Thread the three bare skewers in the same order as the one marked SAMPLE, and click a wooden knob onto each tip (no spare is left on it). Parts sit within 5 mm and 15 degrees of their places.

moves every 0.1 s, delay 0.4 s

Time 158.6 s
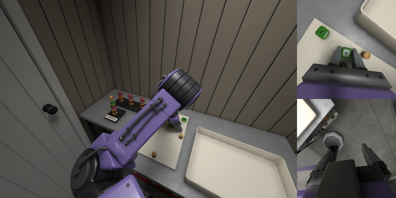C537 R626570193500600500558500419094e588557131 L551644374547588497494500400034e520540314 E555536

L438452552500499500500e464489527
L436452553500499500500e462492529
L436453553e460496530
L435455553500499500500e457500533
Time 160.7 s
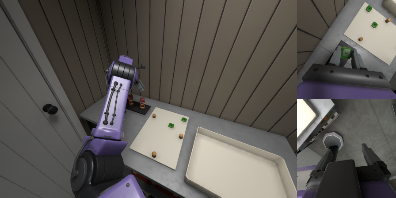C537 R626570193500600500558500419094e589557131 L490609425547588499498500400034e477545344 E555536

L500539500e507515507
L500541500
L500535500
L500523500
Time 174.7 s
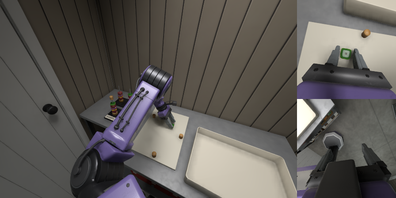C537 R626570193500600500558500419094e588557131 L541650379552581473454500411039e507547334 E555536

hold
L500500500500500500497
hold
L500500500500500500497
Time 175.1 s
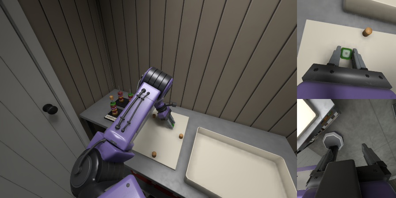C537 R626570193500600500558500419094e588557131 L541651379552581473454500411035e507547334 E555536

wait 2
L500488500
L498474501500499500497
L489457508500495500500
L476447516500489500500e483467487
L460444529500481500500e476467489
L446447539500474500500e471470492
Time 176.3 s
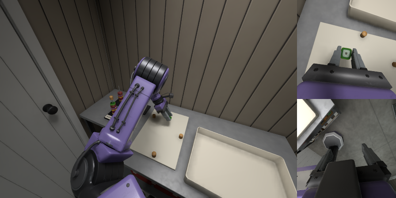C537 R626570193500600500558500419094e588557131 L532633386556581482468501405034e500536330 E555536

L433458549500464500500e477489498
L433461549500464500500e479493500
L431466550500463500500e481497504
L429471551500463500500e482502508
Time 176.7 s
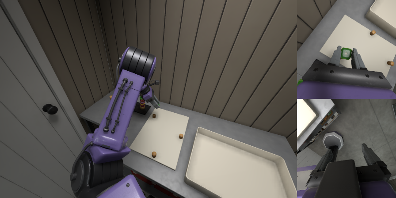C537 R626570193500600500558500419094e589557131 L511619400559581502504500400034e491530329 E555536

L426478553500463500500e482508514
L424484554500464500500e481514519
L422491555500464500500e479520524
L422497556501465501500e477526527
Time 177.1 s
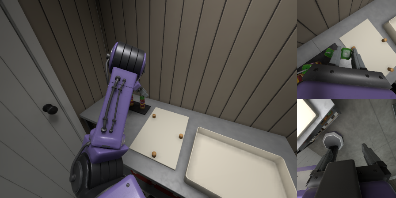C537 R626570193500600500558500419094e588557131 L491608415554581524541500409034e485528330 E555536

L422501555501466501500e475532529
L426503552501470501500e473536528
L438504543501476501500
L451507534501483500500
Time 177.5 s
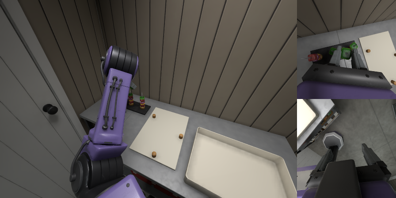C537 R626570193500600500558500419094e588558131 L467604431541581541572499430034e478533336 E555536

L467511524
L478514516
L488512509
hold
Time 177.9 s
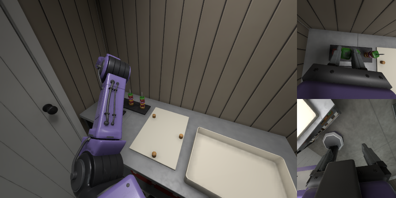C537 R626570193500600500558500419094e589557131 L446605446527581552589499454034e470543344 E555536

hold
hold
L500500500
hold
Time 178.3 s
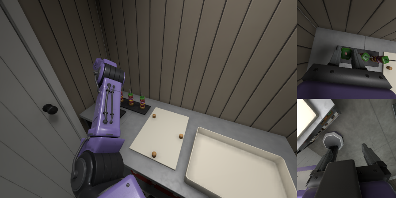C537 R626570193500600500558500419094e589557131 L441608449526581553590499456034e465549347 E555536

L500501500
L500503500
L500506500
L501510500
L500516500
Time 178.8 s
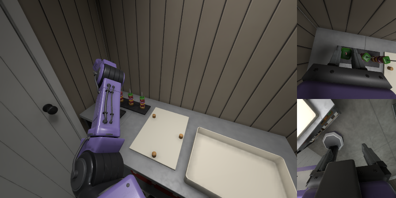C537 R626570193500600500558500419094e588557131 L441609449526581553590500456034e465549347 E555536

L500529500
L500540500
L500542500e501517507
L500536500
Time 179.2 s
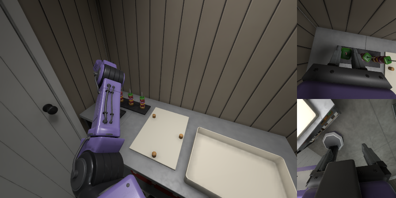C537 R626570193500600500558500419094e588557131 L441612449526581553590500456034e465550347 E555536

L500522500
L500511500500500501512
hold
hold
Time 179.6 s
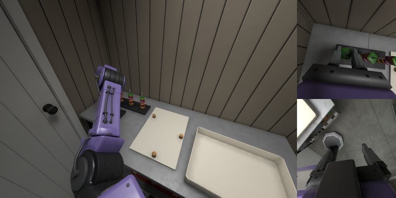C537 R626570193500600500558500419094e589557131 L441623449526581553590500456034e465554349 E555536

L500500500500500500500
hold
hold
L498490495
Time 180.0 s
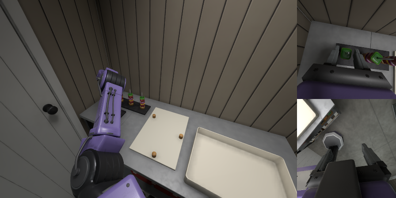C537 R626570193500600500558500419094e589557131 L441626449526581553590501456046e465556350 E555536

L496481489
L495475472499500500500
L498477456498500501500
L518483447495501502500e536455475
L542490446492502504500e551460472
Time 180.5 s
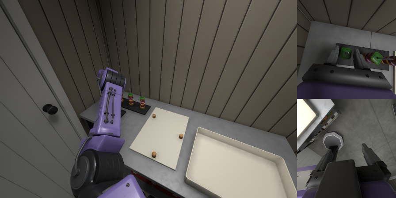C537 R626570193500600500558500419094e589557131 L441624448526581553590500456046e465554349 E555536

L565497450489503505500e564470471
L579504454488503506497e568480470
L584510455487503507500e569488469
L584515455486503507500e567496468
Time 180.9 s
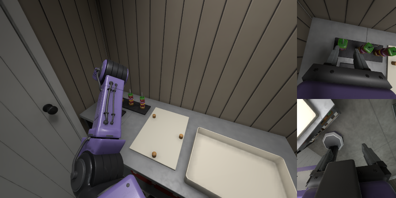C537 R626570193500600500558500419094e589557131 L444618435525583550590500456046e474541343 E555536

L584520457486503507497e563503469
L584525458486503507500e558509470
L584531461486503507497e554515472
L581534463487503507500e549519474
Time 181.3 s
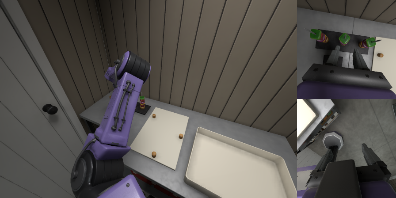C537 R626570193500600500558500419094e588557131 L468619422520590539588500453043e493535333 E555536

L573534467489503506497e541520478
L562533471491503505500e533520482
L545530479
L530529486
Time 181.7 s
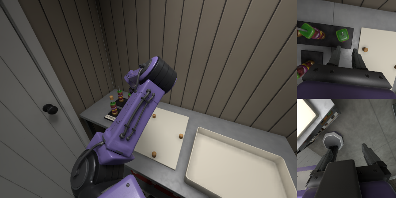C537 R626570193500600500558500419094e588557131 L493627410515595526587500451037e511539325 E555536

L516529492
L508528496
L502521499
L501512500
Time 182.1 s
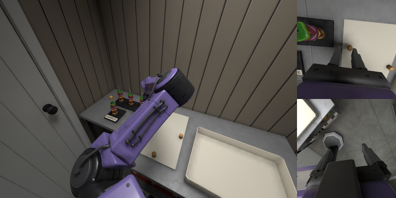C537 R626570193500600500558500419094e588557131 L509636403511598518586500448034e519544320 E555536

hold
hold
hold
L499507500
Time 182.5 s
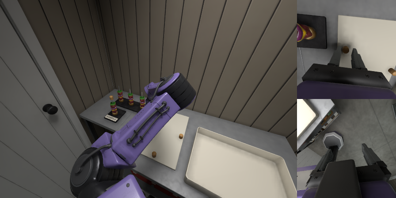C537 R626570193500600500558500419094e588557131 L511644402511598518586500448034e521547321 E555536

L499514500
L499521500
L499522500500500500497e503513506
L500519500
L499514499500500500497
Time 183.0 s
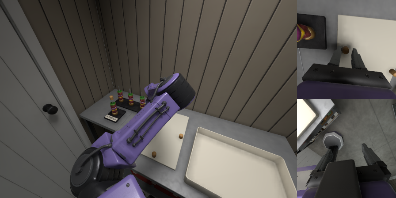C537 R626570193500600500558500419094e588557131 L511645402511598518586500448034e520548322 E555536

L500507500500500500497
hold
L500501500500499500497
hold
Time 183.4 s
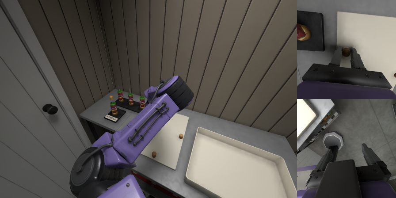C537 R626570193500600500558500419094e588557131 L511651402511598518586500448030e521551324 E555536

L500500500500500500497
hold
L500500500500500500497
L500500500500500500500
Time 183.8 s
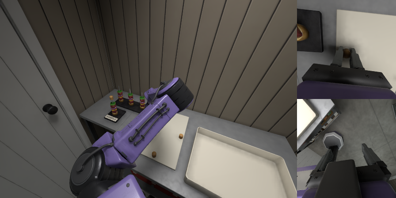C537 R626570193500600500558500419094e588557131 L511652402511598518586500449025e521552324 E555536

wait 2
L500489500500500500490
L499476500500501500490
L497455503500503500490
L494438505500506500500e491472488
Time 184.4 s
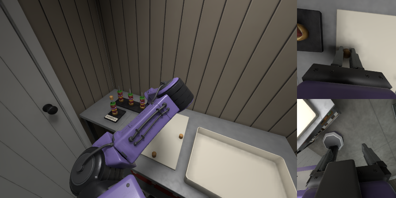C537 R626570193500600500558500419094e588557131 L511652402511598518586500449023e521552324 E555536

L490426511500511500500e485469491
L484420517500516500500e478469497
L477421523500519500500e470472507
L471425530500521500500
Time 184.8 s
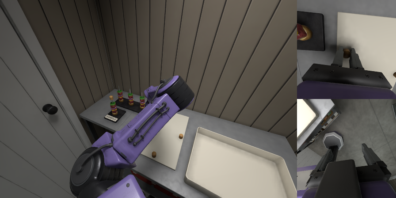C537 R626570193500600500558500419094e588557131 L511642402511598518585500447023e520546322 E555536

L463436538500521500500
L458450544500520500500
L458471543500516500500
L462489538500512500500
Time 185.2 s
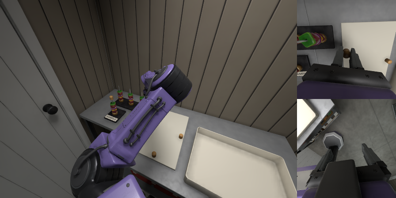C537 R626570193500600500558500419094e588557131 L506621407514598516576500435023e512538322 E555536

L473505528
L483513518
L492513509e497512510
L496508504501501501500
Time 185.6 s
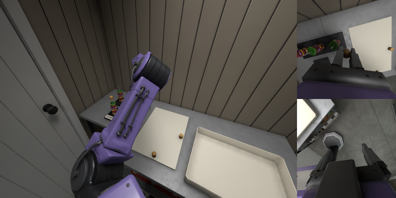C537 R626570193500600500558500419094e589557131 L494606420517598512561499421023e498537333 E555536

hold
hold
L500500500500500500500
hold
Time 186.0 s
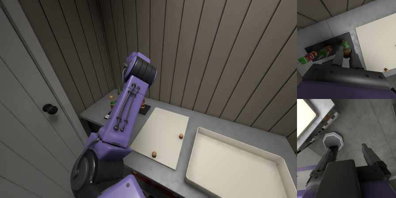C537 R626570193500600500558500419094e589557131 L489609425517598512558499418023e494541337 E555536

hold
L501503500
L502505500
L502509501
L501511501
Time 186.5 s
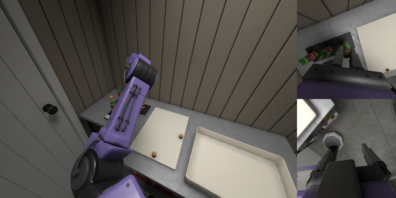C537 R626570193500600500558500419094e588557131 L488610426517598512557500418023e494542338 E555536

L501512501
L500513500
L500512500
L499512501
